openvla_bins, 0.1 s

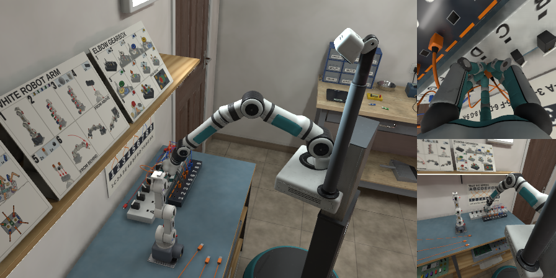R -236 212 1904, -46 67 58, -84 -55 -3, 16, tips 0 -14 144, 12 -4 143, 13 10 145, -14 12 145, -12 -4 143. Base. Camera 1289, 5 -85 -53

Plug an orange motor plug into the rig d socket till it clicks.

128 131 129 128 128 128 3 128 128 128 128 128 128 128 128 128 128 128 128 128 128 128 128 128 128
